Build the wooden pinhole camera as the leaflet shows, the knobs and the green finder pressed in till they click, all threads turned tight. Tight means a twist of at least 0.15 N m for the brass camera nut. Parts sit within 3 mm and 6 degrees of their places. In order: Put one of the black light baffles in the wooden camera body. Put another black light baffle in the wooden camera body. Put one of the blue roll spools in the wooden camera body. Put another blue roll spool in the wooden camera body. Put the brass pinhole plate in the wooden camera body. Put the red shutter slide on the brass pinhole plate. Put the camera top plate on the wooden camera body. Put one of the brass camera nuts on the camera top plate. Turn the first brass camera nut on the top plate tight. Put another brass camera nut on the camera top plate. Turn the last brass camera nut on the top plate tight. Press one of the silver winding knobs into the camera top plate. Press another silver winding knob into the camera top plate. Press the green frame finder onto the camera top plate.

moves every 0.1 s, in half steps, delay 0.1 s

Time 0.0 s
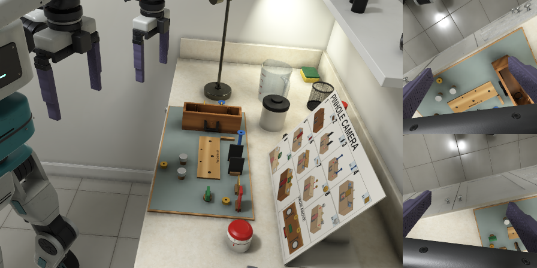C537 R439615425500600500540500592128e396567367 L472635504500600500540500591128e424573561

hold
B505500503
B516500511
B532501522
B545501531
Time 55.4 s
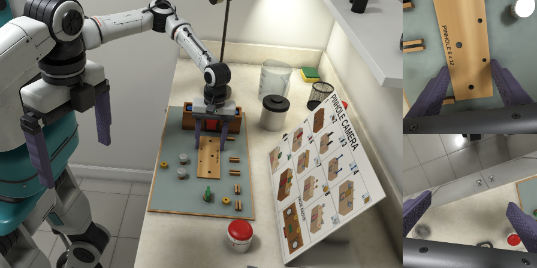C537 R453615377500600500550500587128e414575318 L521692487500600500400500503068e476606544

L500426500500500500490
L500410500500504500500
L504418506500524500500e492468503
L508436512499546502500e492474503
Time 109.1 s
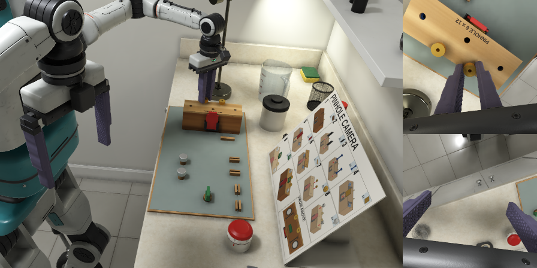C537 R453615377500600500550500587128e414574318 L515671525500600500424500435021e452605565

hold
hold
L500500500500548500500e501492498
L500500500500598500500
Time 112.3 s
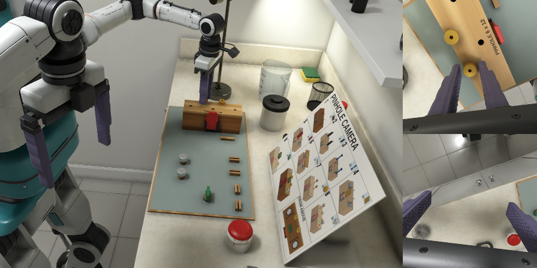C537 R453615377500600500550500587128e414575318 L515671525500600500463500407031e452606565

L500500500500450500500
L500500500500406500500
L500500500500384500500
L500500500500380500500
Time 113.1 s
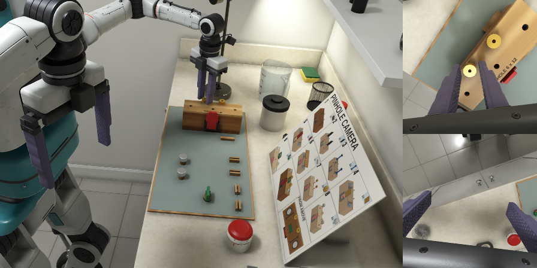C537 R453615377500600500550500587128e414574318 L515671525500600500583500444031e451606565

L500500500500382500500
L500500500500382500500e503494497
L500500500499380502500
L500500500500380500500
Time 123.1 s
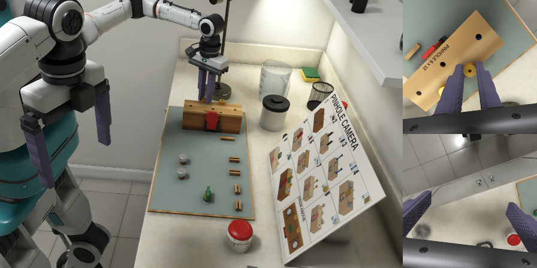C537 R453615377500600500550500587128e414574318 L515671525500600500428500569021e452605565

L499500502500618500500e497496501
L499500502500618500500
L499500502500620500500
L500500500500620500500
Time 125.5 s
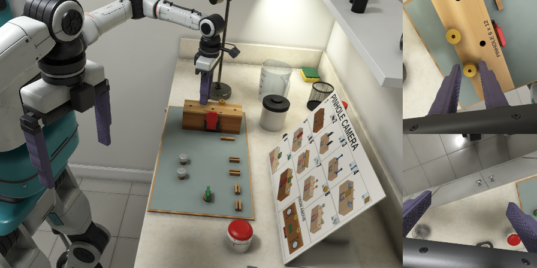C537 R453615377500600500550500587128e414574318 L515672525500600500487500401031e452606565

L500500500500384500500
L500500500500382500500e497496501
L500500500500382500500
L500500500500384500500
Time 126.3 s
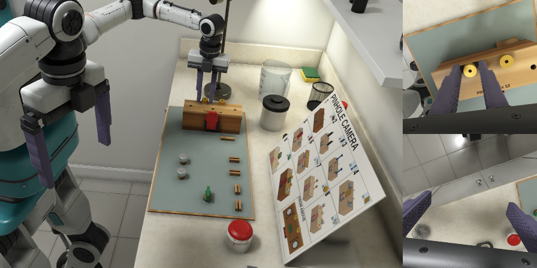C537 R453615377500600500550500587128e414574318 L515672525500600500600500494031e452606565

L500500500500384500500
L500500500500384500500e497494501
L500500500500382500500
L500500500500382500500
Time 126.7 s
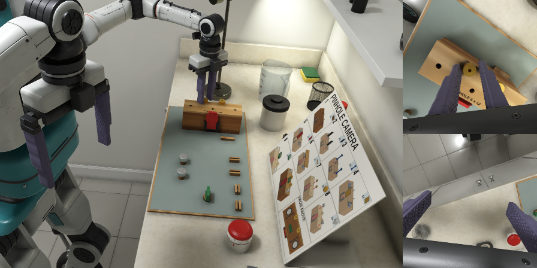C537 R453615377500600500550500587128e414574318 L515672525500600500561500579031e451605565

L500502500499384502500
L500500500500384500500
L500500500500390500470
L500498500500430500500
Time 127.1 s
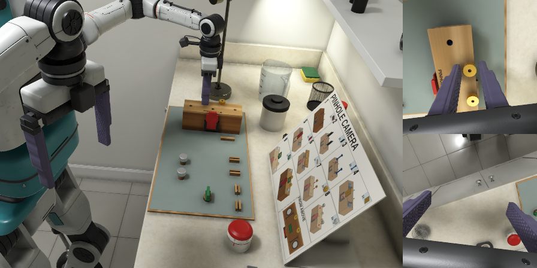C537 R453615377500600500550500587128e414574318 L515672525500600500489500599031e452606565

hold
hold
hold
hold
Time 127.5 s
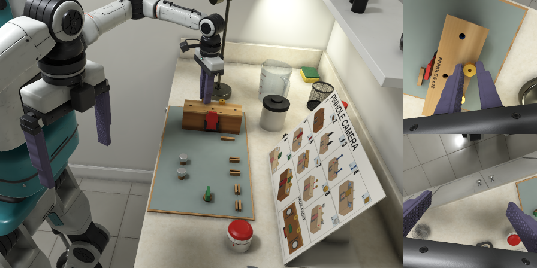C537 R453615377500600500550500587128e414574318 L515671525500600500459500591021e452606565

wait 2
L498506499500548500500e501494498
L498510499500598500500
L498510499500616500500
L498510499499618502500
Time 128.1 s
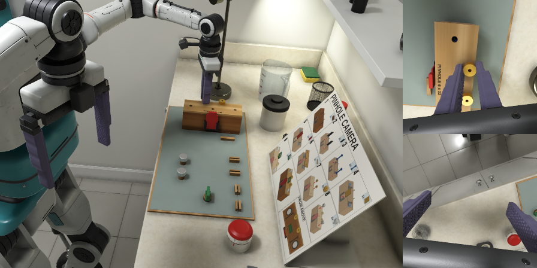C537 R453615377500600500550500587128e414574318 L516671525501600500493500600021e452605565

L498510499501618503500
L498510499502618501500e500500500
L498510499500618500500e500498500
L498510499499618502500e497498501
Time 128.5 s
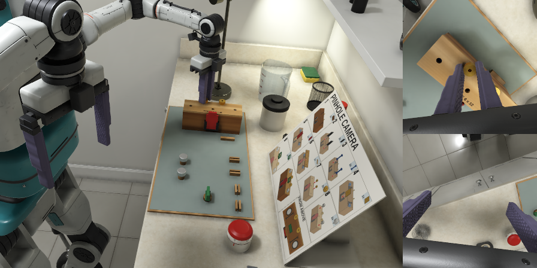C537 R453615377500600500550500587128e414574318 L515671525501600500579499561021e452605565

L498510499499618502500
L498510499500620500500
L498510499500620500500
L498510499500618500500
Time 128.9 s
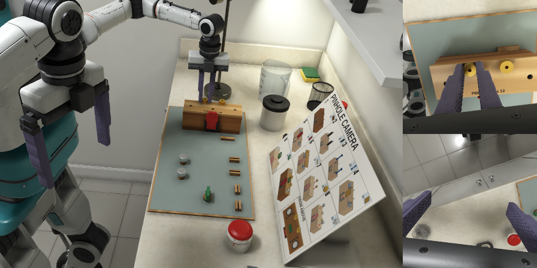C537 R453615377500600500550500587128e414574318 L515671525501600500599499489021e451606565

L498510499500618500500
L498510499502618501500e501494498
L498510499502618501500
L498510499499618502500
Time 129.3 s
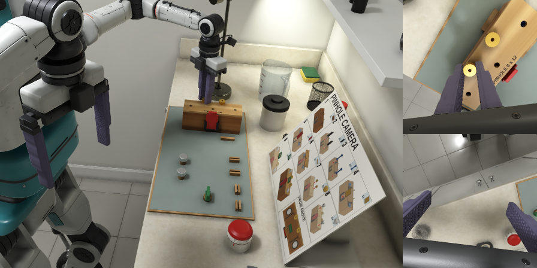C537 R453615377500600500550500587128e414574318 L515671525501600500555500417021e451606565

L497510501499620502500
L500510500499612502500
L500510500499572502500
hold
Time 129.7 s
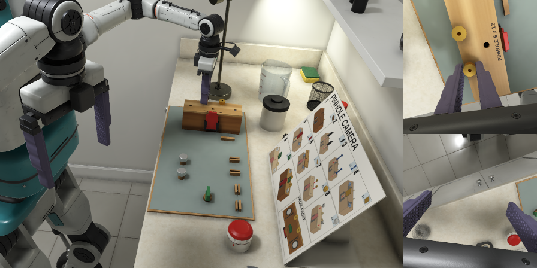C537 R453615377500600500550500587128e414574318 L515672525500600500474500403021e451606565

hold
L498508499500504500500
hold
hold
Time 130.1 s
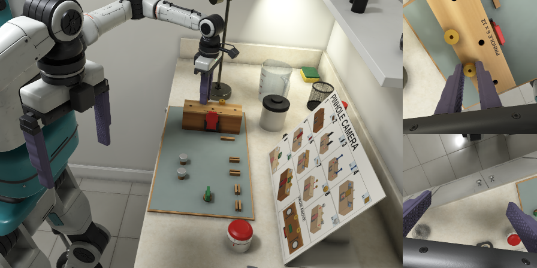C537 R453615377500600500550500587128e414574318 L515672525500600500463500407021e451606565

L498504499
L498500499500502500510
hold
hold
hold
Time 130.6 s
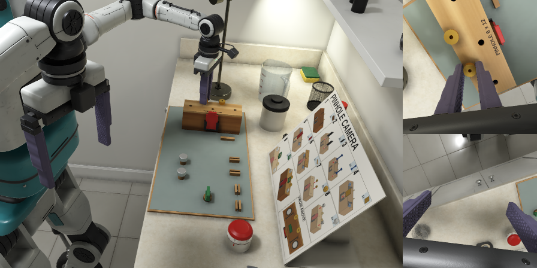C537 R453615377500600500550500587128e414574318 L515672525501600500463500407021e451606566

hold
hold
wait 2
L500474500
L498452493
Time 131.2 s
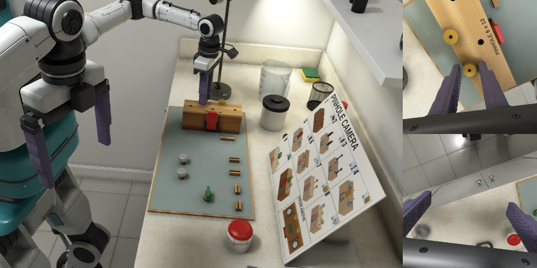C537 R453615377500600500550500587128e414574318 L515672525500600500462500407031e451606566

L491460458500502500500e515478489
L481486422502506501516e526478482
L476506403502510501500
L474520397499512502500
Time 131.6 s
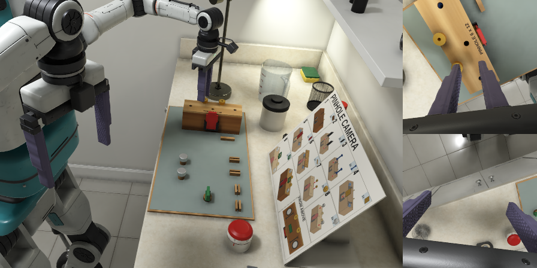C537 R453615377500600500550500587128e414574318 L513665517501600500460500408031e454603563

L472526397497512501500
L472526397498512499500
L474524397500512500500e550488455
L475524400500510500500e554488444
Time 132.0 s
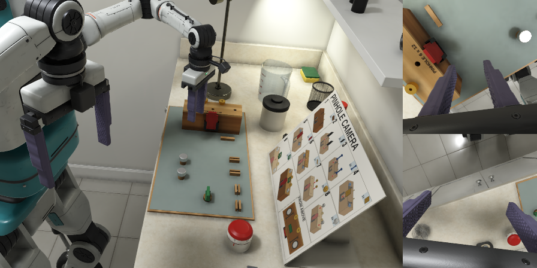C537 R453615377500600500550500587128e414574318 L507670494500600500452500412047e464601556

L476526407497510501500e550496444
L478528418497508501500e541498450
L484532438
L488536454498502499500
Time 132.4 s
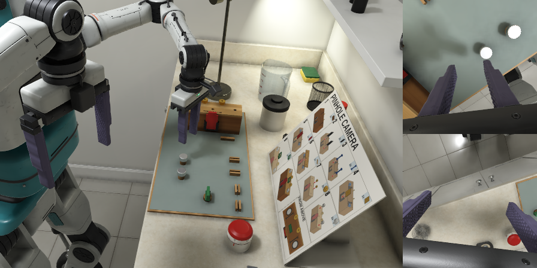C537 R453615377500600500550500587128e414574318 L502675474500600500446500416047e475599544

L493536474
L495538490
L501536498
L500534500
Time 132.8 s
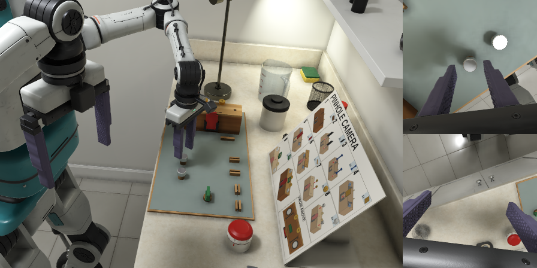C537 R453615377500600500550500587128e414574318 L500683467500600500445500416047e479602538

L500520500
L500506500
hold
hold
L502500501500500500460
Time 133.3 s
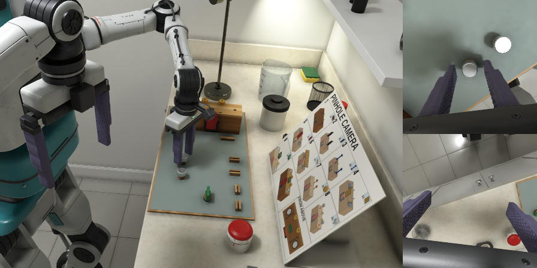C537 R453615377500600500550500587128e414574318 L500688467500600500445500416047e479604538

L500500500500500500460
L500500500500500500460
hold
L500500500500500500462
hold
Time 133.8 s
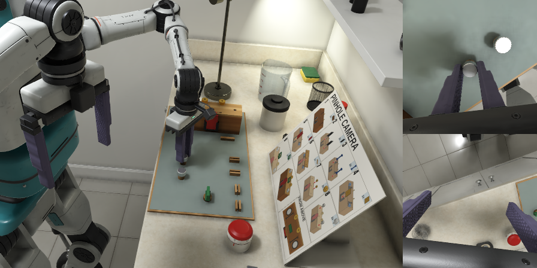C537 R453615377500600500550500587128e414574318 L500688467500600500445500416025e479604538

L500486500
L500460500
L502442522500492500500
L503440559502476501500e463478550
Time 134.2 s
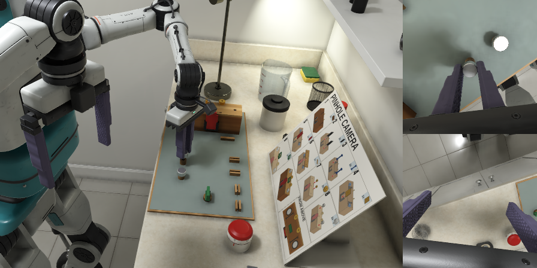C537 R453615377500600500550500587128e414574318 L500680469500600500447500415024e478602540

L506448590500462500500e443484570
L507460604500452500500e436496571
L505466607501448503500e433504566
L508468606502446501500
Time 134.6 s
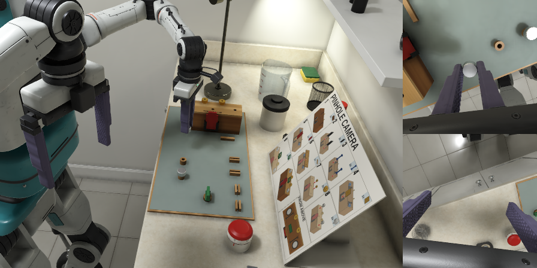C537 R453615377500600500550500587128e414575318 L501672487500600499474499404024e468600552

L507472608502448501500
L507476608502452501500
L508484595502460501500
L506492573502472501500
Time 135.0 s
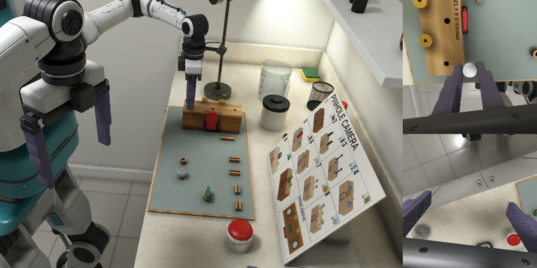C537 R453615377500600500550500587128e414574318 L503666511500600499511499401024e453604564

L503496546502486501500
L503498520
L500500504
hold
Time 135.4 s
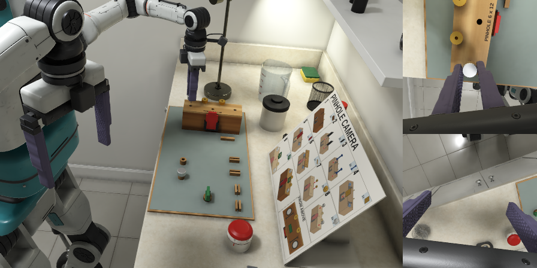C537 R453615377500600500550500587128e414574318 L503665519500600500520500402024e447606568

hold
hold
L501510498
L501518498500498500500
L500520500
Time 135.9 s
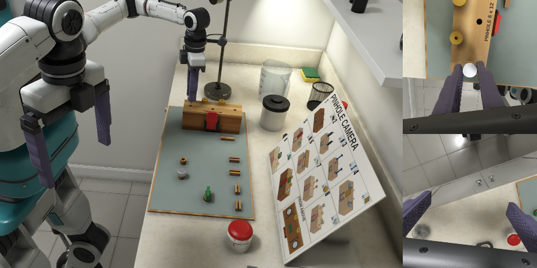C537 R453615377500600500550500587128e414574318 L503666519500600500520500402024e447606568

L500516500
L500514500500490500500
L500510500500478500500
L500506500500466500500
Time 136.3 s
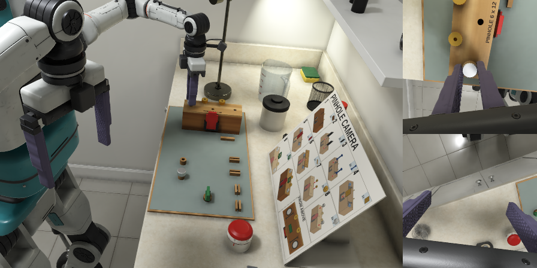C537 R453615377500600500550500587128e414574318 L503670519500600500524500403024e447607568

L500504500501458498500
L500504500501450498500
L500502500500448500500
L501502498499456502500
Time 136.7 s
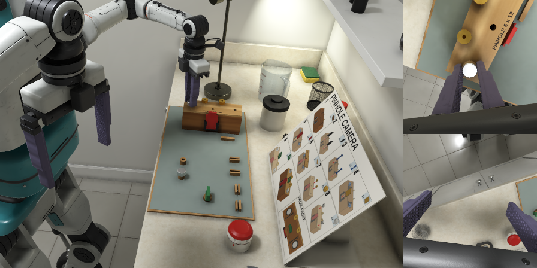C537 R453615377500600500550500587128e414574318 L503671519501600500552500415024e447607568

L501504498500466500500
L500502500500480500500
hold
hold
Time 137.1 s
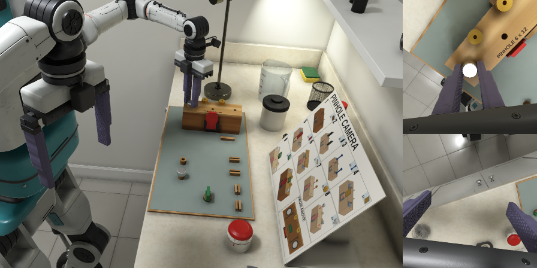C537 R453615377500600500550500587128e414574318 L503671519500600500573500431024e447607568

hold
L500506500
L500512500
L500518500
L500524500
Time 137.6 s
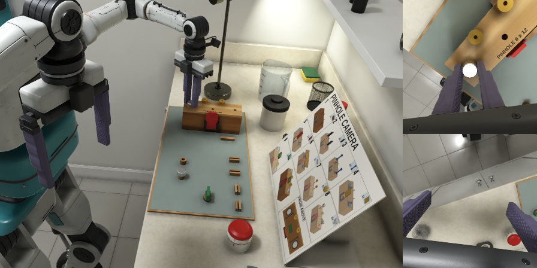C537 R452615377500600500550500587128e414574318 L503672519500600500573500431024e447607568

L500530500e498498499
L500536500
hold
hold
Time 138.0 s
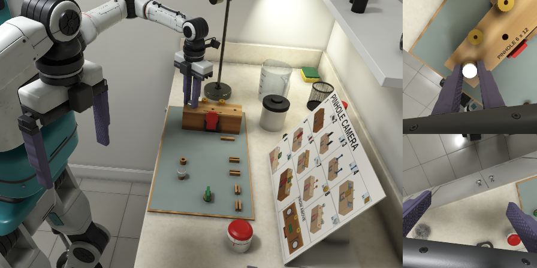C537 R452615377500600500550500587128e414574318 L503673519501600500573500431025e447607568

L502516501
L502506501
L502498501
L502490501
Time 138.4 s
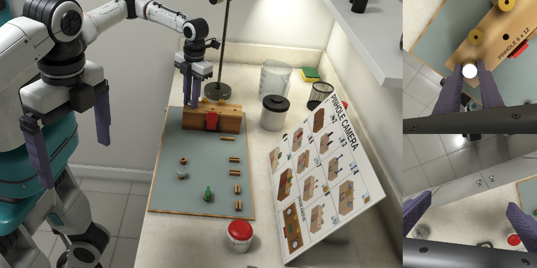C537 R453615377500600500550500587128e414574318 L503673519500600500573500431025e447607568

L500484500
L501484498
L501488498
hold
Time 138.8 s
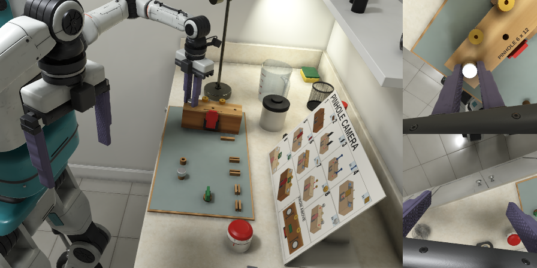C537 R453615377500600500550500587128e414574318 L503671519499600500573501431025e447607568

hold
hold
L502506501
L500516500
L498514499
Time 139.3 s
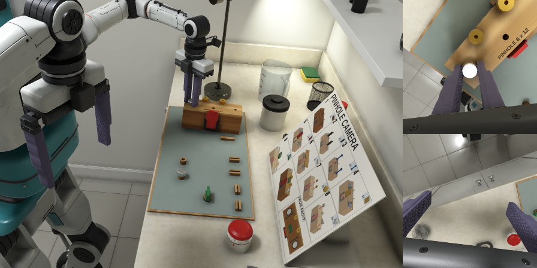C537 R453615377500600500550500587128e414574318 L504671519500600500573500431025e447607568

L500508500500500500512
hold
hold
hold
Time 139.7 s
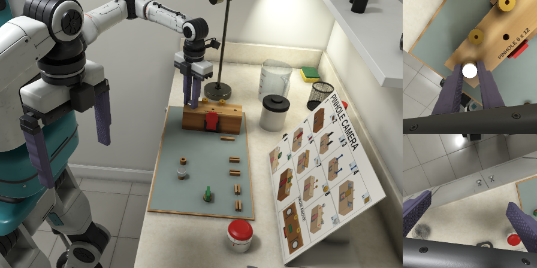C537 R453615377500600500550500587128e414574318 L503673519501600500572500431031e447607568

hold
hold
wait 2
L500476500
L498454493
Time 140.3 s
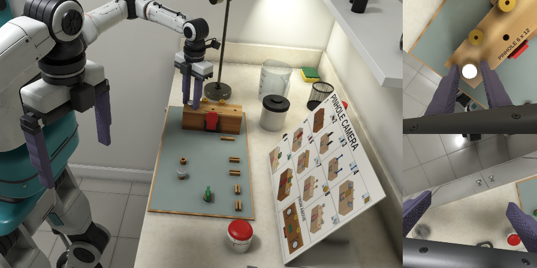C537 R453615377500600500550500587128e414574318 L504673519500600500572500431037e447607568

L498460461500508500500
L498480424500518500510
L495500403499524502500e557474464
L493514398499526502500e559472459
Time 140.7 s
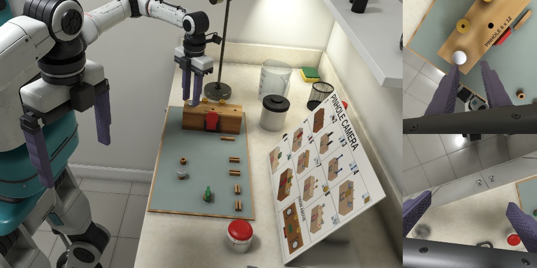C537 R453615377500600500550500587128e414574318 L503666510500600500568500427037e452604565

L493518398500530500500
L493520396500532500500
L495520397498532499500
L495520397498532499500
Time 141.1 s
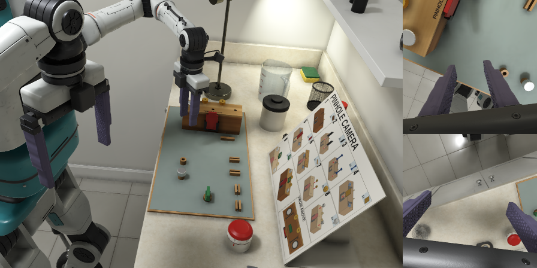C537 R453615377500600500550500587128e414574318 L502669488500600501550501414047e466599554

L494518399498532499500e557490426
L494518399498528499500e552490422
L494522410498524499500e544498427
L496524423498518499500e534504434
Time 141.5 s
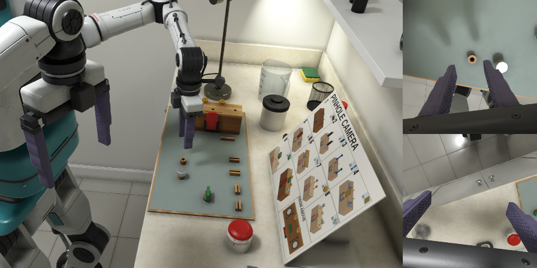C537 R453615377500600500550500587128e414574318 L500673466500600501529501404047e479597537

L497528441498510499500
L497534458498504499500
L499536476
L501536492
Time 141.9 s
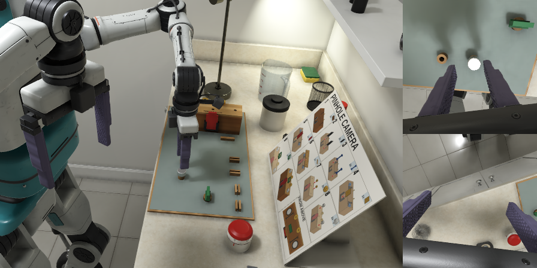C537 R453615377500600500550500587128e414574318 L499681452500600500520500402047e486600524

L501534498
L500530500500500500500
L500518500
L500506500
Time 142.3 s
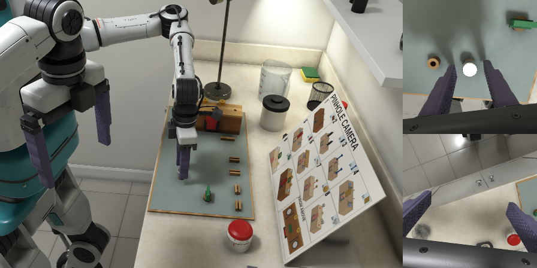C537 R453615377500600500550500587128e414574318 L499688451500600500520500402047e487603523

hold
hold
L502500501500500500460
L500500500500500500460
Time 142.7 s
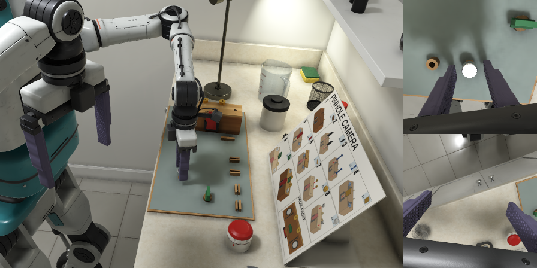C537 R453615377500600500550500587128e414574318 L500688451500600500520500402047e487603523

L500500500500500500460
hold
L500500500500500500460
L500500500500500500475
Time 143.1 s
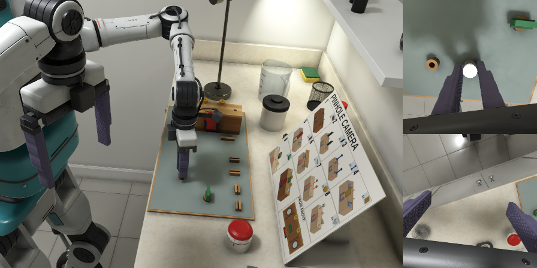C537 R453615377500600500550500587128e414574318 L500688451500600500520500402025e487603523

L500496500
L499478502
L502456505500498500500
L518448526500490500500e487470523
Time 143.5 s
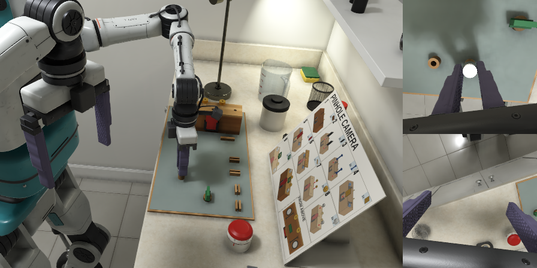C537 R453615377500600500550500587128e414574318 L500685451500600500520500402025e486603523

L535452552500480500500
L547462572499470502500
L552474582499466502500
L553480583500462500500
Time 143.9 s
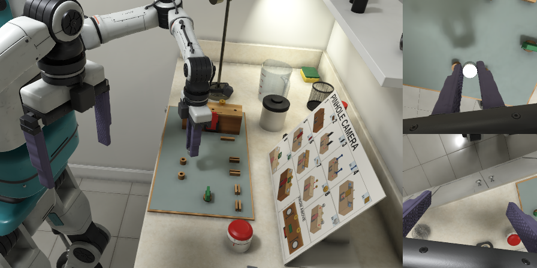C537 R453615377500600500550500587128e414574318 L507675463500600499537499407025e482598532

L553480583503458499500
L553480583503456499500e475494535
L554482581500456500500e478492530
L553482583500456500500
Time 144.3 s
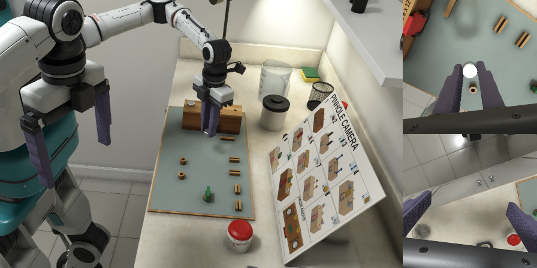C537 R453615377500600500550500587128e414574318 L519671482500600500564500423025e476598542

L553482583503456499500
L553482583503458499500
L553484583502460501500
L554488581500464500500
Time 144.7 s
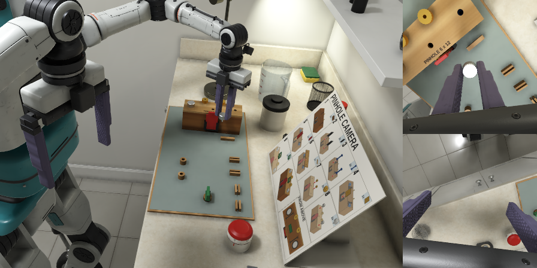C537 R453615377500600500550500587128e414574318 L532666502499600500587500451025e472599547

L549490577501470498500e500496500
L540494563501478498500e501496498
L528496543503486499500e505496493
L515500521503492499500
